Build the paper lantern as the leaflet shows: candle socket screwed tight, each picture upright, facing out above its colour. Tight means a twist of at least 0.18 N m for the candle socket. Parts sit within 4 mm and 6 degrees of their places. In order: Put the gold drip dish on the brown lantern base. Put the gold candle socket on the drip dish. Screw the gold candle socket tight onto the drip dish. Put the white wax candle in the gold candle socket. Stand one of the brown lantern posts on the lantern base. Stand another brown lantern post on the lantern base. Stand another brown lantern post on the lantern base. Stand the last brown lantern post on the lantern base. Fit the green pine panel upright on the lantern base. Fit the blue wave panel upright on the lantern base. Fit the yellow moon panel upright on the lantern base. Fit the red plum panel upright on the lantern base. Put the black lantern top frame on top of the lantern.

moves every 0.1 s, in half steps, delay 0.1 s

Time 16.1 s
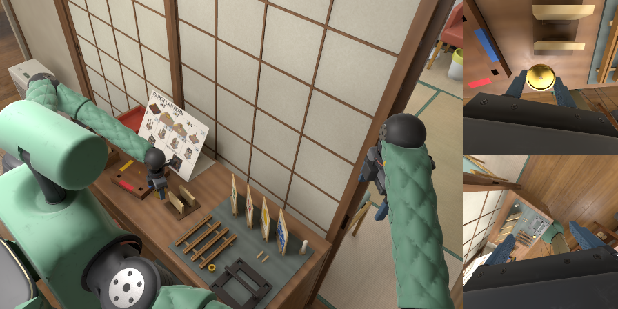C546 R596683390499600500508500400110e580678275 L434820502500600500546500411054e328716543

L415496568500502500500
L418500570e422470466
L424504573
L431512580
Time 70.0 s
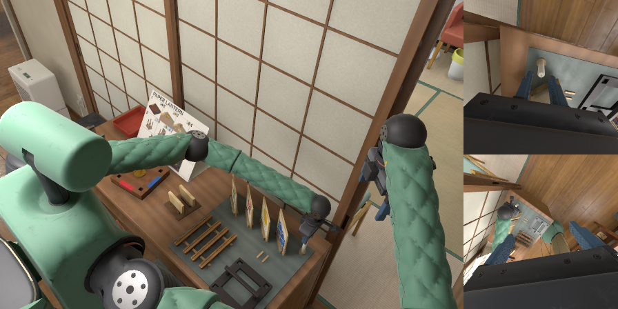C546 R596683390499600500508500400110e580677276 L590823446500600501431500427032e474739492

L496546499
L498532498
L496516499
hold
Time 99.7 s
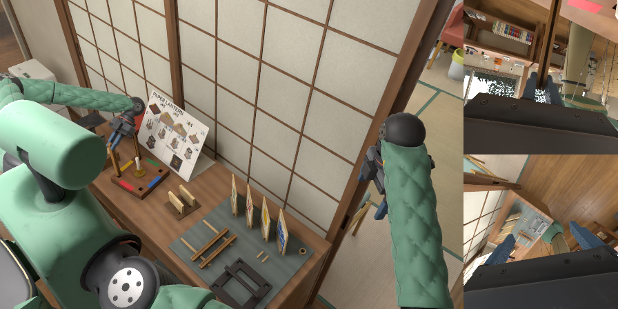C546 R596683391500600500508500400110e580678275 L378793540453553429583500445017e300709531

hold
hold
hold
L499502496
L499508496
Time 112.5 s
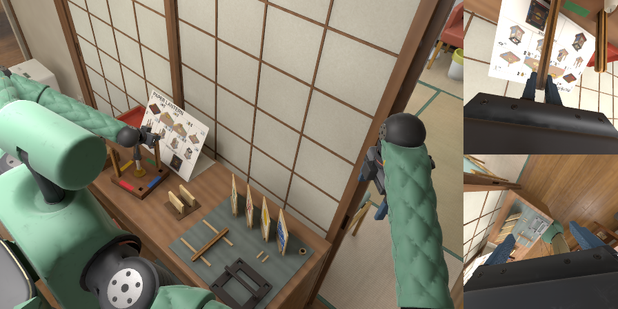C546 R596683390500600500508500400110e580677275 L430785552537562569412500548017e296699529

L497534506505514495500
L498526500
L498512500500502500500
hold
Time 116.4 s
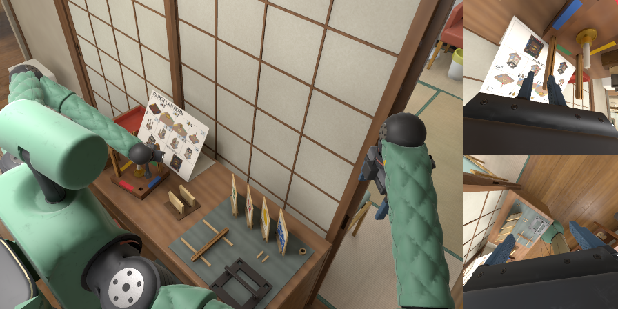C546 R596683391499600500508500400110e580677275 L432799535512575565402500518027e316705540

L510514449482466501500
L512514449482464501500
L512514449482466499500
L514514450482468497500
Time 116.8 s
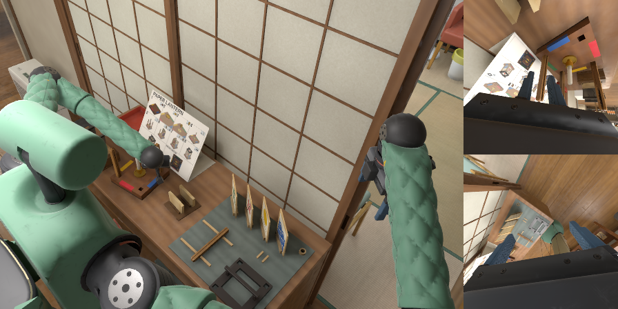C546 R596683390500600500508500400110e580677275 L435802523495583555400500492027e331710545

L512514449482466497500
L512512449482466497500e551520510
L512514447483466495500e545522507
L514514448483466493500e538524504
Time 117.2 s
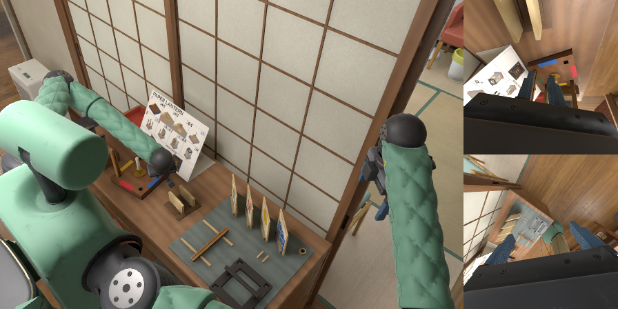C546 R596683390499600500508500400110e580677275 L439805512485590541406500467027e341715547

L514514448483466491500
L516514450485468492500
L516516450485468490500
L516516450486468488500
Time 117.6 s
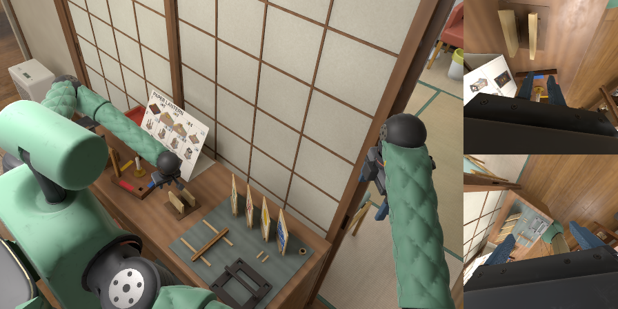C546 R596683390499600500508500400110e580677275 L443809501482595526417500444027e348720547

L516514450486466488500
L518514450486466488500
L518516450488468486500e515526496
L518516450488468486500
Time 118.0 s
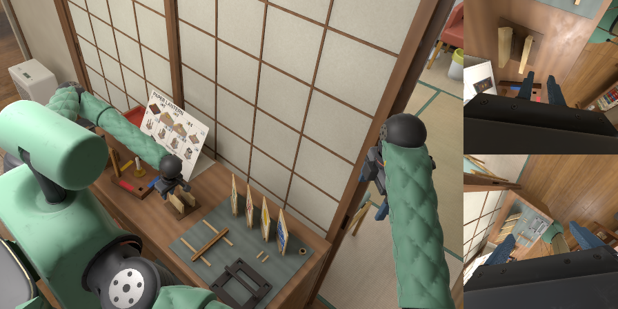C546 R596683390499600500508500400110e580677275 L447812490486598512434500425027e350727546

L518516448488466484500
L520514450490466484500
L520514452492466485500
L520516452493466483500
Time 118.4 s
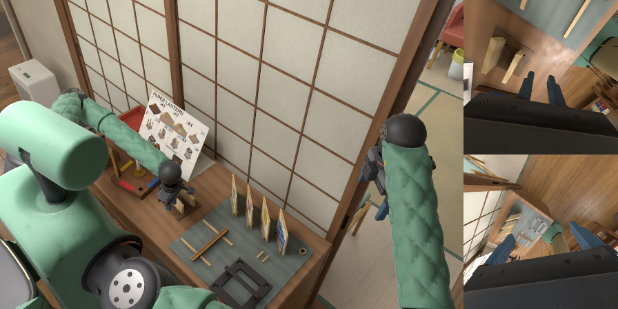C546 R596683390499600500508500400110e580677275 L452816479495600502455500410027e351733545

L520514452493468481500
L520514452495468481500
L519516454497466483500
L521516455497466481500e512540486
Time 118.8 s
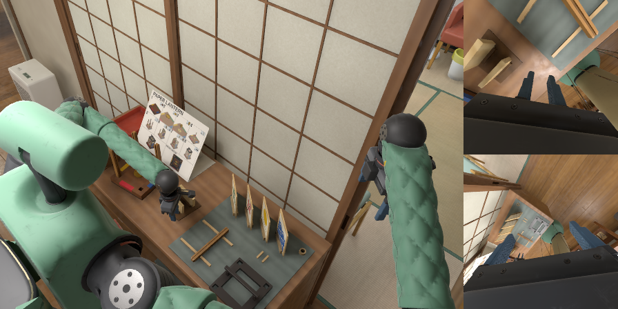C546 R596683390499600500508500400110e580677275 L457820468508600499479500402027e351742542

L521516457497466481500
L521514457499468482500
L519516454501468482500
L519516456503466480500
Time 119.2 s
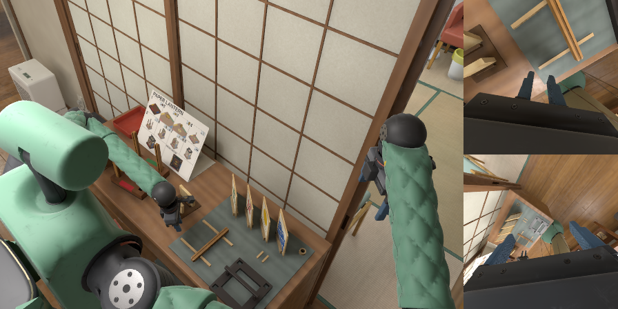C546 R596683390499600500508500400110e580677275 L462824459521598501505500400027e353752538

L519516458503466480500
L518516460505468483500
L518516460505468483500
L518516460507466483500e529568458
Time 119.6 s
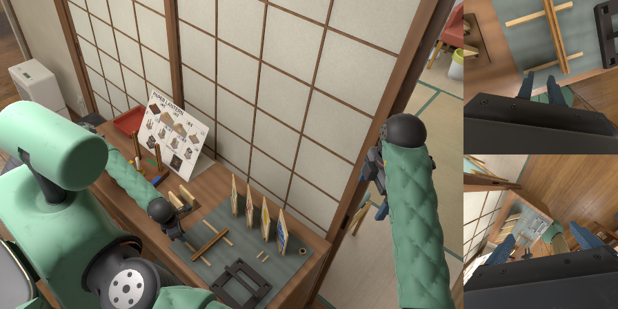C546 R596683390499600500508500400110e580677275 L467828450533594511530500405027e356766530

L518516460509466483500e533568455
L518516460509468483500e534568451
L516516460511468483500e535570445
L514514462510468485500e537568441
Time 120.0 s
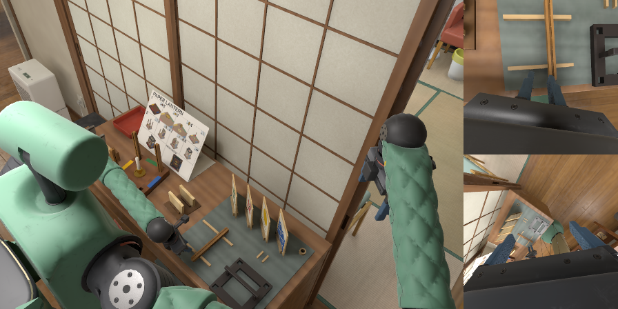C546 R596683390499600500508500400110e580677275 L471832441540588525553500415027e362782520

L511514465510470487500e537560443
L511512471510474489500e534550451
L507510479507482491500
L504512486505490495500
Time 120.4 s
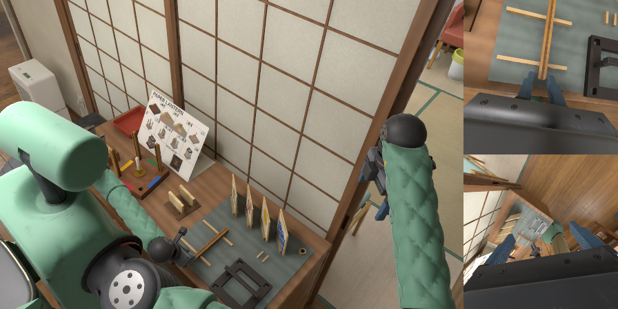C546 R596683390499600500508500400110e580677275 L474835434540582540570500429027e369795508

L499510496502496498500
hold
L498498500
hold
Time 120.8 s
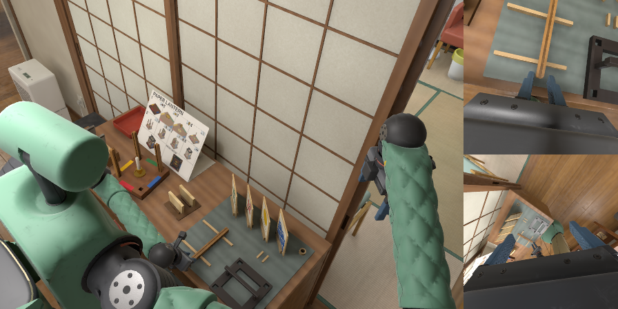C546 R596683390499600500508500400110e580677276 L475837433540581542572500431027e370798504

hold
L501506504
L506516511
L512528516500498498500
L515534519e505496505
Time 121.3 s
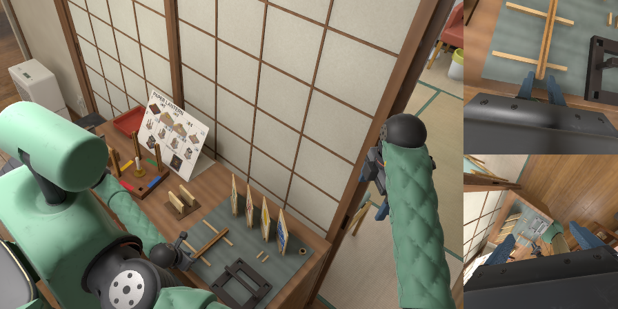C546 R596683390499600500508500400110e580677275 L476839434540581542572500431027e370798505

L512528516
L508516511
hold
hold
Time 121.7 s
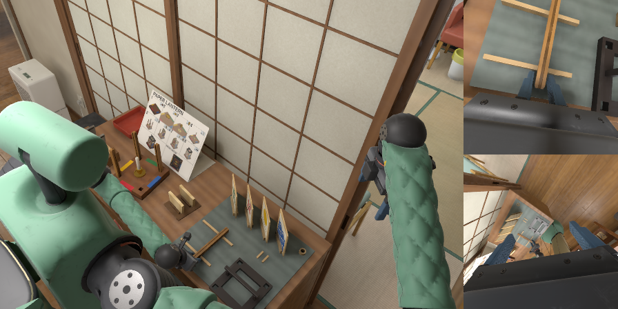C546 R596683390499600500508500400110e580677275 L479845437540581543573500431027e370797505

L498498500500500500473
hold
hold
hold
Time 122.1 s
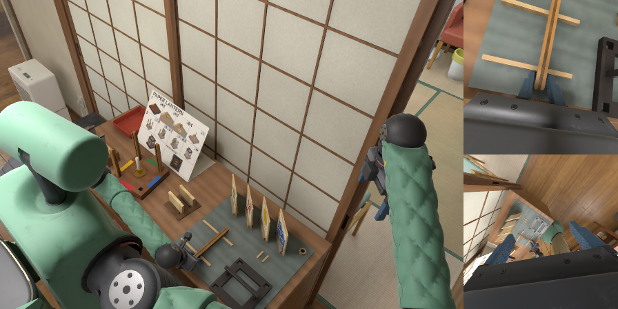C546 R596683390500600500508500400110e580677275 L479845437540581543573500431018e370797505

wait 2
L496496499
L496484499
L496466501498498500500
L493446505493492505500e513494506
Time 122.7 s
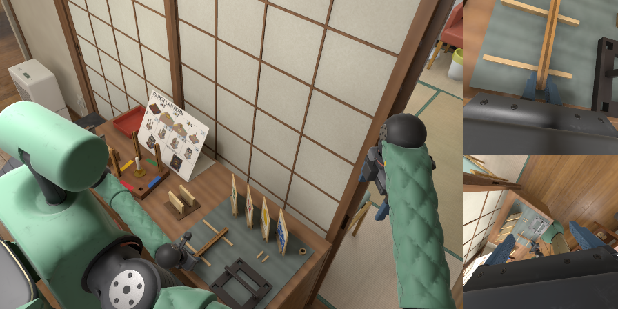C546 R596683390499600500508500400110e580677275 L479844437540581543573500431017e370797505

L487432508488484510500e518496503
L482420509484476514500e519502497
L480414511482472513500e519508493
L480412511482472513500e520510489
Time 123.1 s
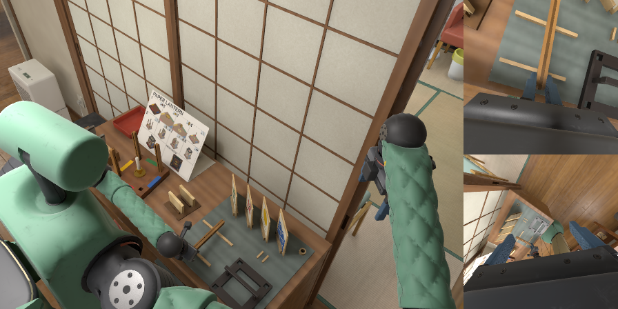C546 R596683390499600500508500400110e580677275 L477830439530587539580499440017e372797506

L480416513480472513500e523502495
L477416519478472513500e538460542
L472424524478472511500e540424579
L467434531476472510500e516418579
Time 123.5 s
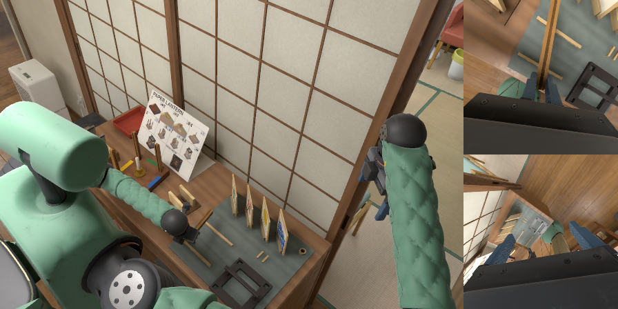C546 R596683390500600500508500400110e580677275 L473812442514594529591499458017e376794508

L462438537474470508500e487422569
L457446540477472507500e468420566
L455452544477472507500e451410567
L452458549475472506500e428400570
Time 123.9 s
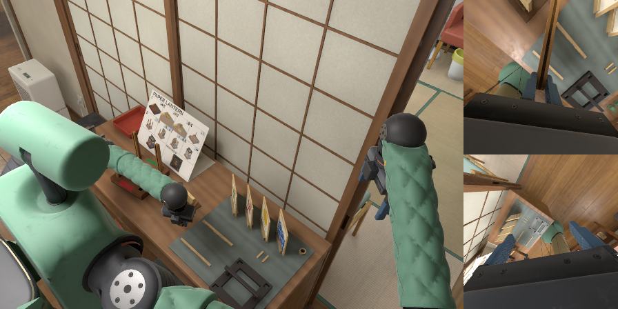C546 R596683391499600500508500400110e580677275 L466799449504599514598499478017e374777524

L449464553473472504500e412398559
L446468558473470502500e387414539
L446472562474470500500e374434515
L444476564474472498500e366438502
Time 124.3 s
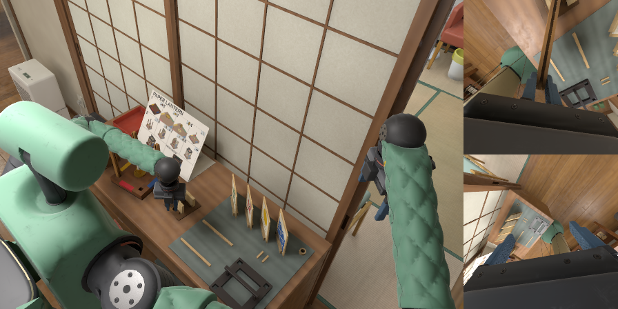C546 R596683390499600500508500400110e580677275 L455791461500600495600500500017e354757536

L443476566474472496500e365434493
L445476564476472496500e372430488
L447476567477472494500
L447476567475472492500
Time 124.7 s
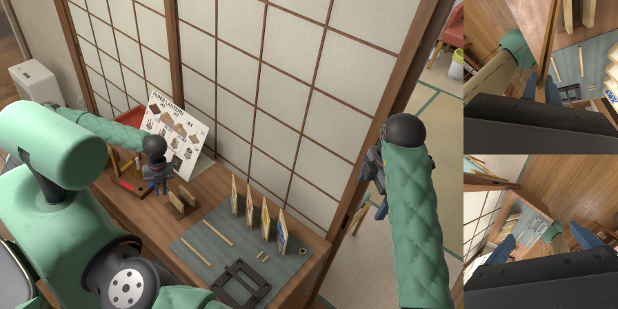C546 R596683390500600500508500400110e580677275 L444786475505597477598500521017e324742534

L447476567475472492500
L447476567477472490500
L447476567478472488500
L449476567478472488500
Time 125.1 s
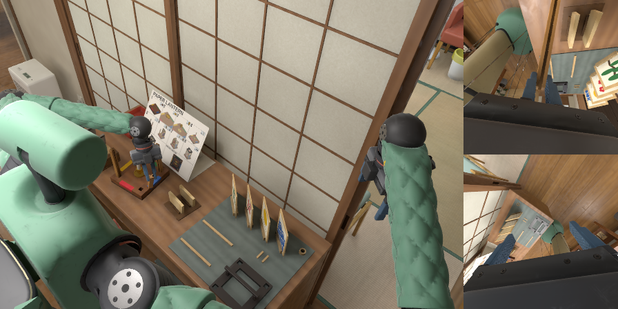C546 R596683390500600500508500400110e580677275 L433781489517591461591500541017e298723527

L452480563479472489500
L454486562480472487500
L454490564480472485500
L459500558480472483500
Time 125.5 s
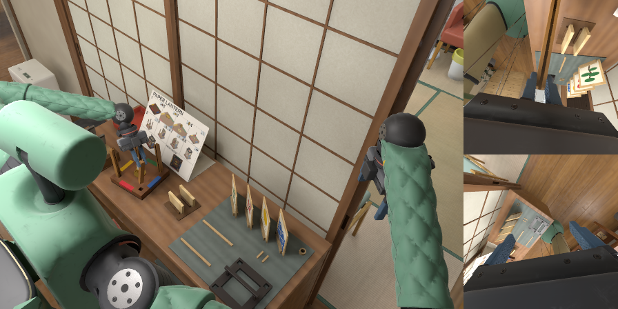C546 R596683390500600500508500400110e580677275 L422777504535581453580500560017e281701517

L461510553482472483500
L469528546484474483500
L474544538485474481500
L481552529486476484500
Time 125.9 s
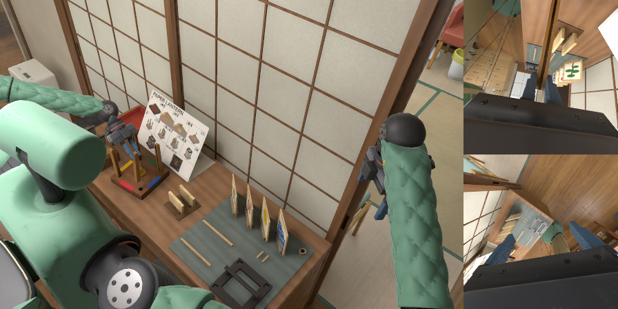C546 R596683390500600500508500400110e580677275 L414780516554569451567500575017e274689511

L484550522492480487500
L490540513495488491500
L496524501
L499510496
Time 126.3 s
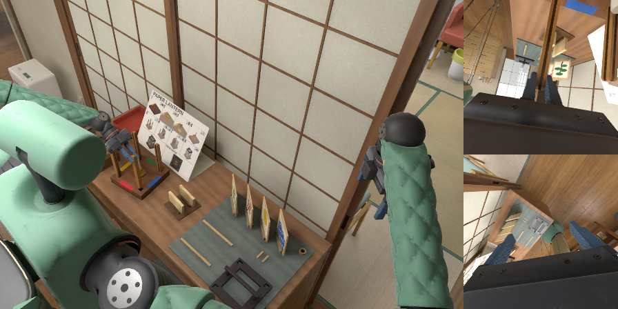C546 R596683391500600500508500400110e580677275 L411791522567559455555500583017e274689511

L499502496
hold
hold
L500502498
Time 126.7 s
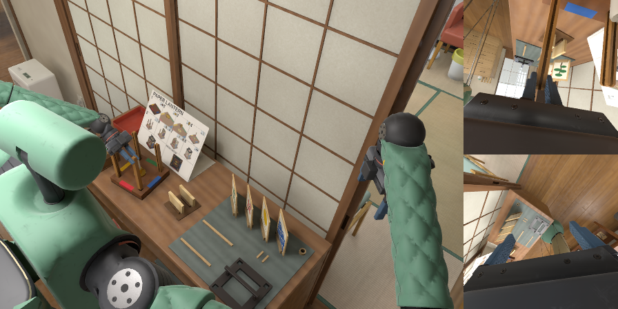C546 R596683391500600500508500400110e580677275 L411793521567559455555500583017e274690511

L500508498
L498512498
L498516498
L498520498
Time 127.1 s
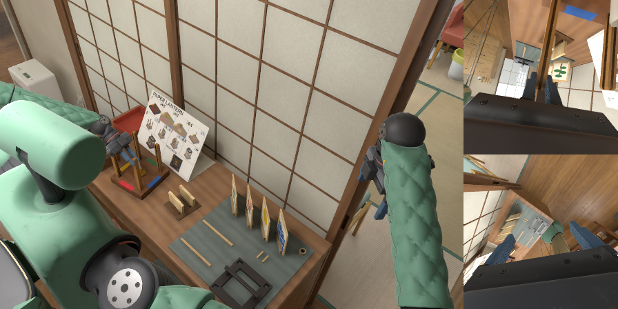C546 R596683391500600500508500400110e580677275 L411795521567559455555500583017e274692512

L500522498
L500520498
L498514498
L498506498
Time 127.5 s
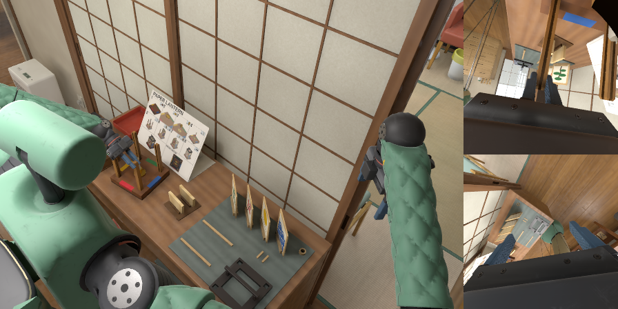C546 R596683391500600500508500400110e580677275 L411801521567559455555500583017e276695513

hold
hold
L498498498500500500514
L498498498500500500510
hold
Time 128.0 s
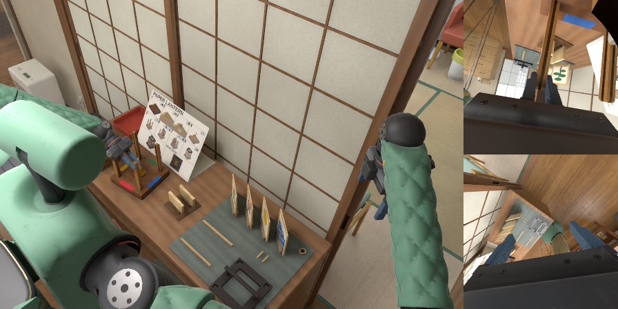C546 R596683390500600500508500400110e580677275 L411801521567559455555500583027e276695513

L500498498
hold
hold
L496490499
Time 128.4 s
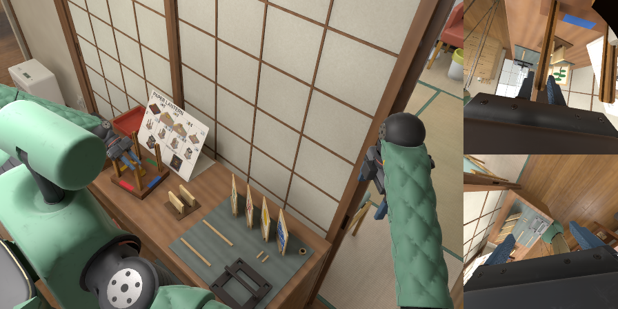C546 R596683391500600500508500400110e580677275 L411801521567559455555500583027e276696513

L492476501
L496460501502502500495
L508444501506506503500
L529444496511510506500
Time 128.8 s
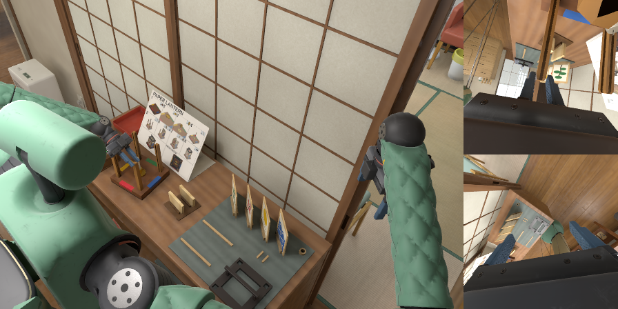C546 R596683391500600500508500400110e580677275 L410795522567560455556500583022e275692512

L552460490515514508500
L573480483519518511500
L592494480522520514500
L600504479522522514500e575614554
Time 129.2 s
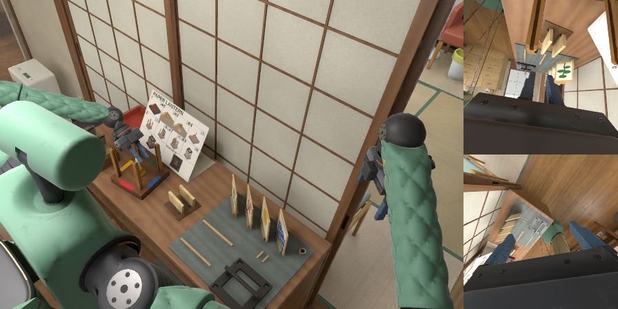C546 R596683390500600500508500400110e580677275 L423788520557569456566494575022e278698515

L604510480522522512500e592616557
L602510479524520512500e605608555
L598514479524520514500e615600552
L600514479522520514500e628592550
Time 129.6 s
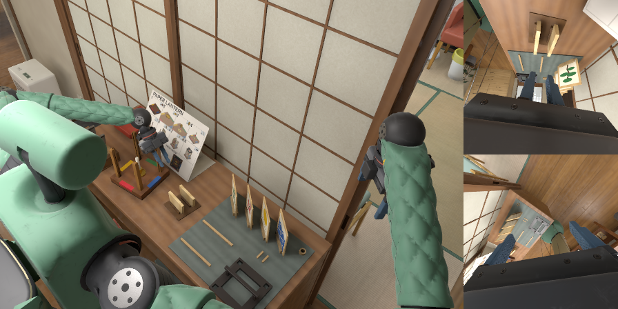C546 R596683391500600500508500400110e580677275 L446791516542582461578490562022e296721526

L600514479522520512500
L600514479524522512500
L600514481524522512500
L600514481522520514500
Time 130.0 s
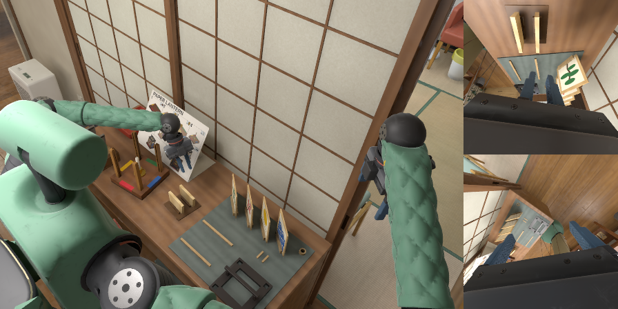C546 R596683390500600500508500400110e580677275 L469795512528591470588488547022e323738535

L602514481522520514500
L602514481524522512500e657528516
L598512483522522512500e650516511
L598510483522520512500e649512503
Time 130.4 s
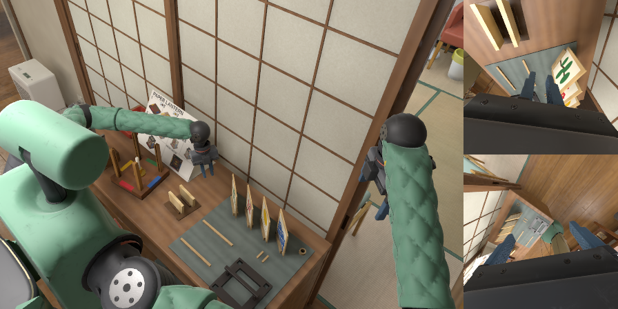C546 R596683390499600500508500400110e580677275 L492799508515597482595491530022e355747540

L596510484522520512500e645510494
L585506487521518509500e629502490
L569504488517514509500e607498488
L546504493511510506500e576498490
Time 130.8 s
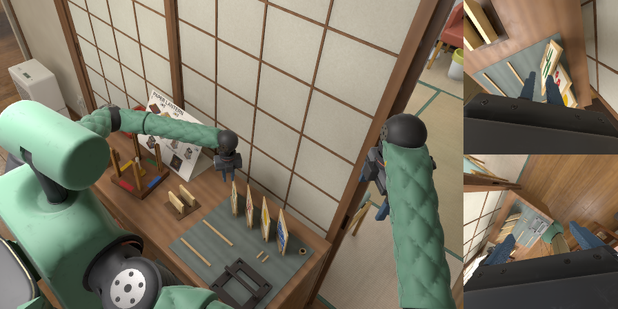C546 R596683390499600500508500400110e580677275 L512801505505600496599496515022e385748540

L525506496
L506508499502502500500
hold
hold
